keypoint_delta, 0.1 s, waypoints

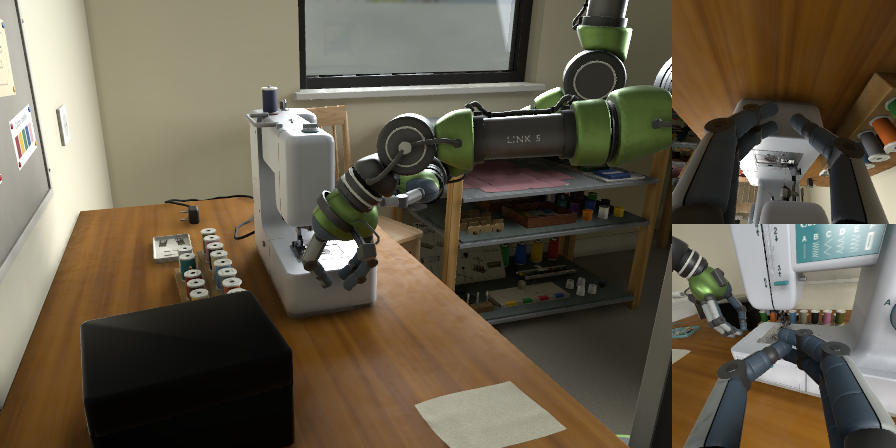R 64 296 950, -80 7 -60, -60 0 80, 0, tips 0 0 142, 12 2 145, -12 2 145. L 1 349 744, -10 94 33, -96 1 -29, 13, tips 0 16 145, 12 -15 147, -12 -14 146. Base. Camera 433, 0 34 94, 100 0 0

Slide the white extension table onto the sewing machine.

R500501499502499498497499505t500518488i500484491m500484492 L501511496505501501496501499t500501501i500499500m500501500 B500500500
